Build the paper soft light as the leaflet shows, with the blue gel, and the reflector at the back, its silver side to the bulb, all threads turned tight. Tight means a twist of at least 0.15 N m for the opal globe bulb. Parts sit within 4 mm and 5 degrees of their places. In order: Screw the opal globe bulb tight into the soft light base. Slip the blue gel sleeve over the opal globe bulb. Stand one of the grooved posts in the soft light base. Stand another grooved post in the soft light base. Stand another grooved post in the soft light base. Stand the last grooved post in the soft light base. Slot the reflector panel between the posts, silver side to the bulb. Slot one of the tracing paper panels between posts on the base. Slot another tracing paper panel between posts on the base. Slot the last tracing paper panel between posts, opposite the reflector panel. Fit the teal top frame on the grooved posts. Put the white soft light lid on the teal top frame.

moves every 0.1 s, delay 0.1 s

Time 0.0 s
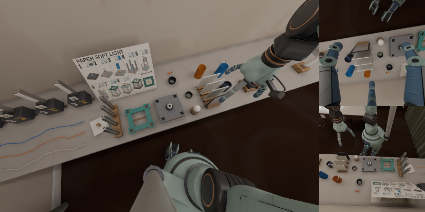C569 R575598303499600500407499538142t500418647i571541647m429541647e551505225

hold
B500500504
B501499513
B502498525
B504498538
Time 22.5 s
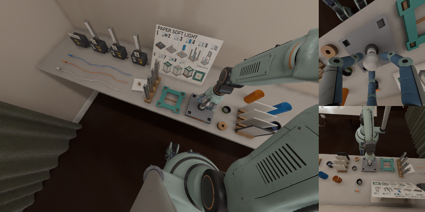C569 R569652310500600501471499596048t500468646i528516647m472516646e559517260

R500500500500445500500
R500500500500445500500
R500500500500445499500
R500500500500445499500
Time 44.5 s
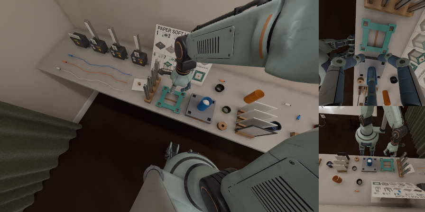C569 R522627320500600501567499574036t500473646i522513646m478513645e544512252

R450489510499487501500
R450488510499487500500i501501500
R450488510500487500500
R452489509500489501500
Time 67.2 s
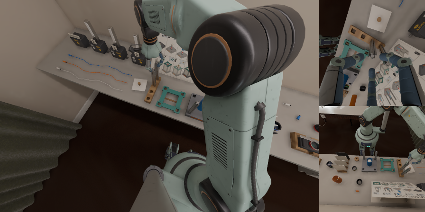C569 R489623354500600500537500593042t500471646i525515646m475515646e525533279

hold
R499508500
R499518500
R500529500
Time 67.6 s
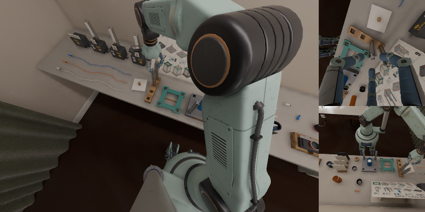C569 R489624354500600500537500593042t500471646i525515646m475515646e525534279

R500537500t500504500i496498500m503498500
R500542501501500501500t500503499i496497499m504497499
R500542501t500503500i497498500m503498500
R500536500t500504499i495497498m505497498
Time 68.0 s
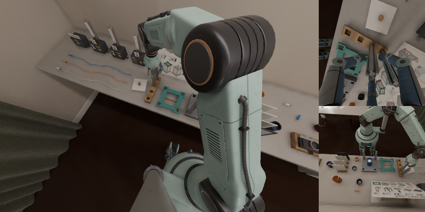C569 R489641354500600500537500593036t500474646i522513646m478513646e524538283

R500528500t500503501i497499501m503499501
R500518500t500504501i497498501m503498501
R500512500t500503501i498499501m502499501
R500506500t500505500i496498500m504498500
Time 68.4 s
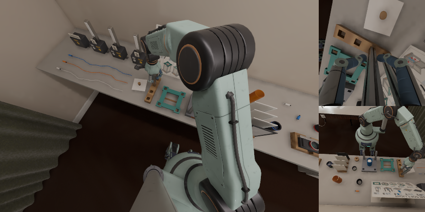C569 R489652354500600500537500593030t500477647i520511646m481511646e522543286

Rt500506500i495497500m505497500
Rt500506500
Rt500505500i500500499m500500499
Rt500501500i498499499m503499499
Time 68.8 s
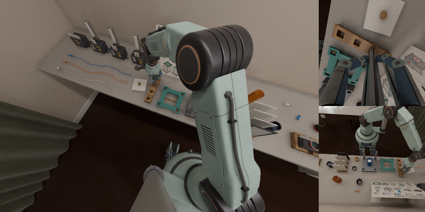C569 R489653354500600501537500593021t500484647i517509647m483509648e522544287

Rt500505497i491495496m509495496
R500499500t500510495i485492493m516491493
R500492500t500513493i482490490m519490490
R500482500
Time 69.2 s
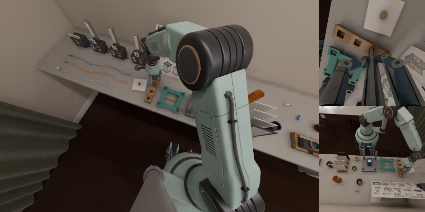C569 R489653354500600500537500593018t500485646i516508646m484508647e522544287

R503471498i482492491
R508465497
R521466492i482493491m518492490
R535470488
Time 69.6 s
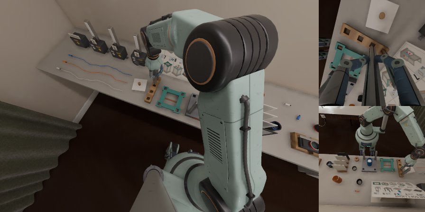C569 R492640353499600501537500593016t500486646i515507646m485507647e524538283

R543477485
R547484484
R549491483499500499500
R549495483
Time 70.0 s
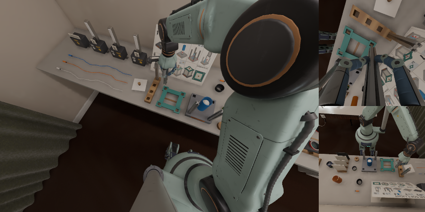C569 R511631346499600501537499593016t500486646i515507646m485507647e535527274

R549498483
R549500483i482494490m518493490
R549500483
R549499483
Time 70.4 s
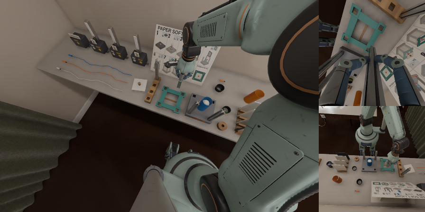C569 R529631340499600500537500593016t500486646i515507646m485508647e544520267

R549499482499501499500
R549499483
R549499483
R549500483i482495491m519494490
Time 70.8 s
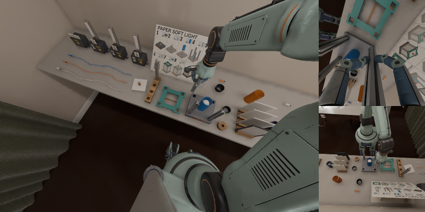C569 R554630331499600500538500592016t500486646i515507646m485508647e552517260

R548501483
R548502484
R548506484
R546511484
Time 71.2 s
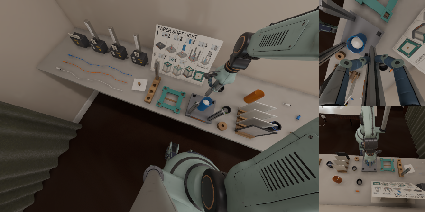C569 R575631324499600500538500592016t500486646i515508646m485508647e558515256

R537518488
R524523492
R511519496
R503512499
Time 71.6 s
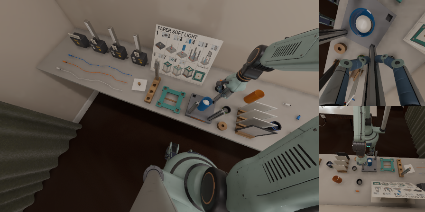C569 R589638319499600500538500592016t500487646i515508646m485508647e564517258

R500507500t500510495i481495491
R499504500
R499502501
R500502501
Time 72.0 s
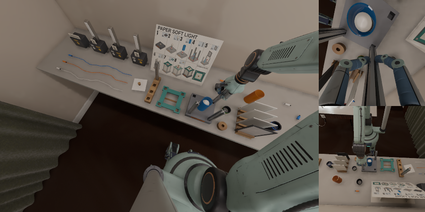C569 R590642318500600500538500592016t500487646i515508646m485508647e565518260

R500501500
hold
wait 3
R500501501
R500502501
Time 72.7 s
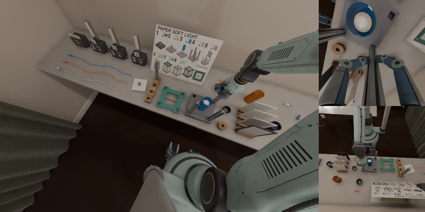C569 R590643319500600500538500592016t500487646i515508646m485508647e566519260

R500502500t500509496m520494490
R500503500
R500505500
R500506500
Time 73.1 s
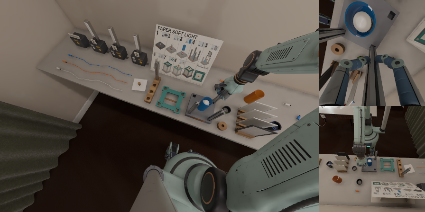C569 R590643319500600500538500592016t500487646i515508646m485508647e566519261

R500505500
R500505500
R500505500
R500505500
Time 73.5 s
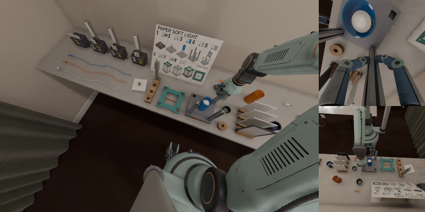C569 R590646319500600500538500592016t500487646i515508646m485508647e566520262

R500505500
R500506500
R500506500
R500505500t500508496i480496491m520494490
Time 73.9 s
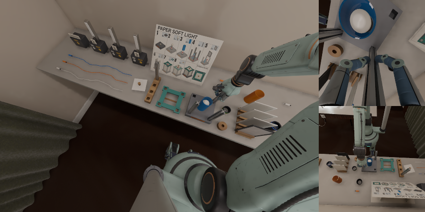C569 R590648319500600500538500592016t500487646i515508646m485509647e567521264

R500505500500499500500
R500505500
R500504500
R500503500t500504498i490498495m511497495
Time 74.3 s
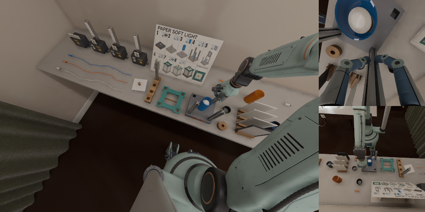C569 R590651319500600500537500593016t500487646i515509647m485509647e568522265

R500503500t500499500i500499500m501500500
Rt500498500i502501500m498501500
Rt500496500i503502500m497502500
Rt500490500i506505499m493504499
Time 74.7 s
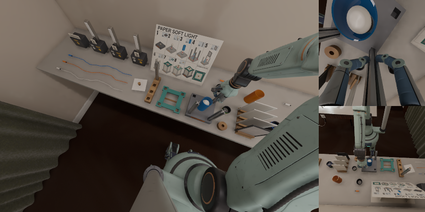C569 R590652319500600500538500593020t500485646i517509647m483509647e568523266

Ri506504499
Ri503502500m497502500
hold
R500495500t500495500i503502500m497502500
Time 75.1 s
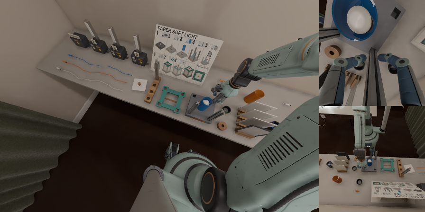C569 R590652319500600500538500593034t500476646i522513646m478513646e568523266

R500486500
R500473500
R500459500
R500452499
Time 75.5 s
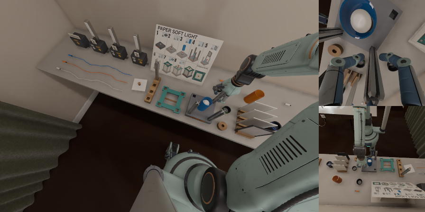C569 R590646319500600500537500593041t500471646i525514646m475514647e566520262

R500453499
R499461500
R497473502
R487484507
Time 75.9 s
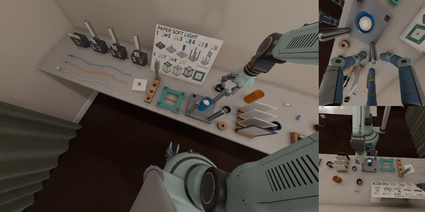C569 R589626319500600501537499593042t500471646i525515646m475515647e562514252

R473491515
R461495520
R455497523
R453498524
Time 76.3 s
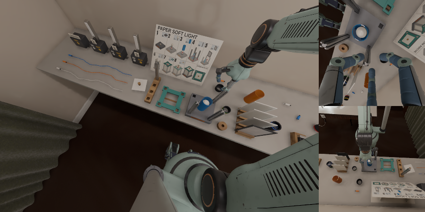C569 R579621324500600500537500593042t500471646i525515646m475515647e559513252

R453498524
R453497524
R453497524
R454498523
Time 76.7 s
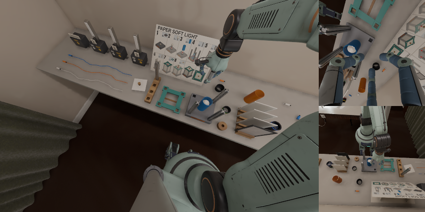C569 R558620335501600500537500593042t500471646i525515646m475515647e554515258

R453498524
R453498524
R453498524
R453498524
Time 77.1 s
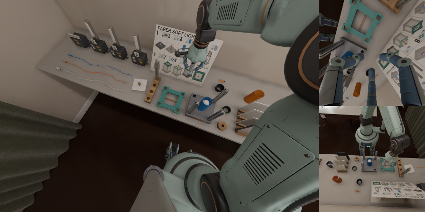C569 R537619345501600499537500593042t500471646i525515646m475515647e547520266

R453498524
R453498524
R454498523
R454498523
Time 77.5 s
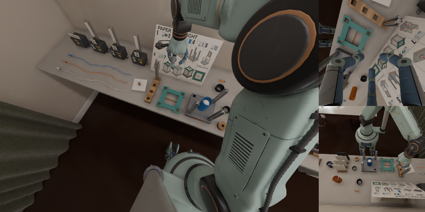C569 R517618356500600499537501593042t500471646i525515646m475515647e538528276

R456499523
R464502519
R475505513
R486508507
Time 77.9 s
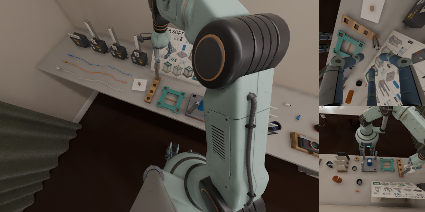C569 R498618365500600499537501593042t500471646i525515646m475515647e528539285

R495511503
R499510501
R501506500
R501503500
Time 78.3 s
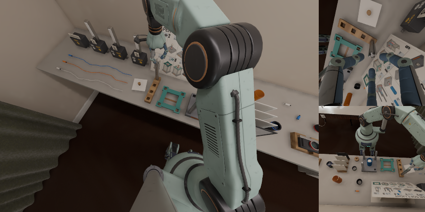C569 R494622367500600499537501593042t500471646i525515646m475515647e525543287

hold
hold
hold
R500507500
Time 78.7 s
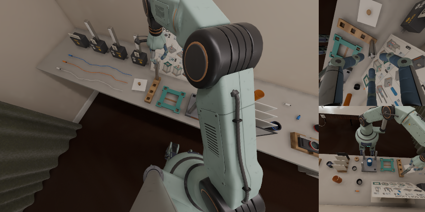C569 R494623367500600500537500593042t500471646i525515646m475515647e525543287

R500517500
R500529500
R500538500t500504500i496498500m504498500
R500542501501500501500t500502500i496498499m504498499
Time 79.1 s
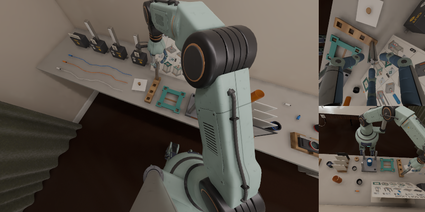C569 R494632367500600499537501593042t500471646i525515646m475515647e525545289

R500543500t500503500i497498500m503498500
R500535500t500504499i495497498m505497498
R500527500t500504501i498498501m503498501
R500518500t500504501i498498501m503498501
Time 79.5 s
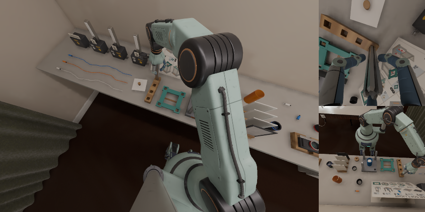C569 R494649367499600500537500593032t500476646i520512645m480512646e524551292

R500512500t500503501i498499501m502499501
R500506500t500505500i496498500m504498500
Rt500506500i496498500m505497500
Rt500506500i496498500
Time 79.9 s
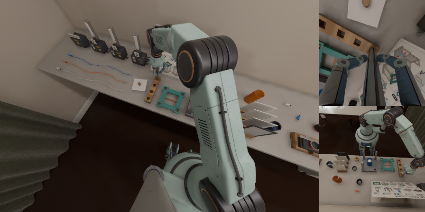C569 R494653367499600500537500593024t500481647i518510646m483510647e524553293

Rt500506500i500501500m501500500
Rt500502499i498499499m503499499
Rt500506497i492495496m509495495
R500499500t500509494i485491492m516491491
R500491500t500512493i482490490m518490489
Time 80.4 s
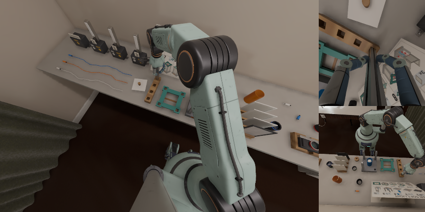C569 R494653367499600500537500593020t500485647i517510647m484509647e524553293

R500481500t500511494i483492491m517491491
R502472498m517492491
R507466496
R520466489m517493491
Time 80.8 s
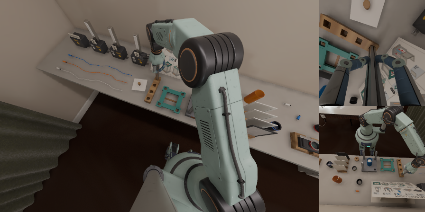C569 R495646367499600500537500593016t500486645i516508646m485507646e525549291

R533470482i483494491
R541477477
R545484475
R546491474
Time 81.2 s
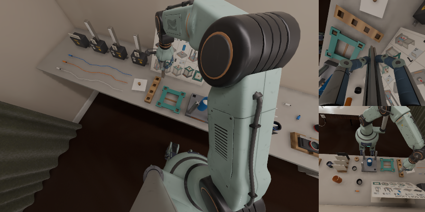C569 R507633360499600501537500593016t500487645i516508646m485507646e533536283

R546496474499500499500
R547498474
R547499475t500510495m518494491
R546500475
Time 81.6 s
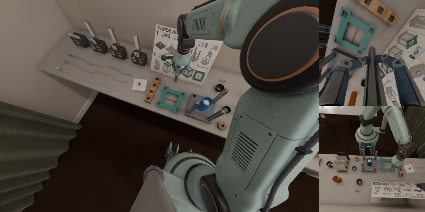C569 R528631349499600501537500593016t500487645i516508646m485507646e543525273

R546501474
R546505474
R543510476i482495491
R535517482
